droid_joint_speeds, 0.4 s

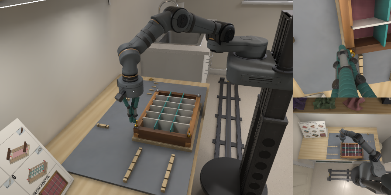R joints -16 -35 63 61 -18 65 89, 525 416 104, 1 0 -100, -83 -56 -1, 2. Torso joints 874. Base. Camera 205 1134 671, 29 -81 -50, -95 -31 -3

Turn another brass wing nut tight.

[0.08, -0.25, -0.11, 0.27, 0.08, -0.18, -0.31, 1.00, 0.000, 0.000, 0.000, 0.000]
